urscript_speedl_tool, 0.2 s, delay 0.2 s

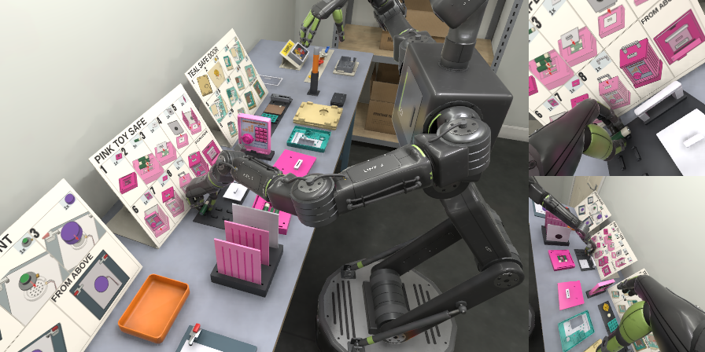R 176 497 1235, -1 100 -1, -94 -1 -33, 96, tips 15 -12 123, 21 106 124, 4 106 125, -13 107 122, -28 104 102. L -181 858 893, 0 100 -1, 95 0 -33, 11, tips 15 -34 125, 24 -60 126, 6 -59 125, -10 -41 61, -21 -40 55. Base. Camera 880, 0 64 77, 100 1 0

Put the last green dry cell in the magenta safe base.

speedl(in_tool([0.000, 0.000, 0.000, 0.00, 0.00, 0.00]), a=5) # right
rq_move(0) # right
set_thumb([0.000, 0.000, 0.000]) # right
set_index([0.000, 0.000, 0.000]) # right
set_middle([0.000, 0.000, 0.000]) # right
set_ring([0.000, 0.000, 0.000]) # right
set_little([0.000, 0.000, 0.000]) # right
speedl(in_tool([-0.001, 0.012, -0.067, 0.00, -0.01, 0.21]), a=5) # left
rq_move(255) # left
set_thumb([0.000, 0.000, 0.000]) # left
set_index([0.000, 0.000, 0.000]) # left
set_middle([0.000, 0.000, 0.000]) # left
set_ring([0.000, -0.003, -0.005]) # left
set_little([0.000, 0.000, 0.000]) # left
set_base([0.000, 0.000, 0.00])
